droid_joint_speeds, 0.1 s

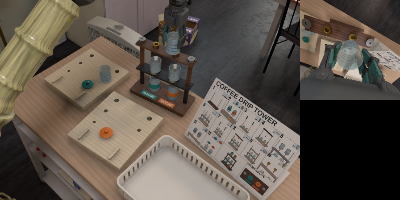R joints 137 21 -11 72 -8 -62 -7, 838 -564 1259, -1 1 -100, -20 -98 -1, 57. Torso joints 815. Base. Camera -210 -840 2089, 63 22 -75, 35 -94 2

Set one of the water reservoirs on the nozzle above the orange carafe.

[-0.17, 0.02, 0.05, -0.27, 0.03, -0.11, -0.02, 0.61, 0.000, 0.000, 0.000, 0.00]
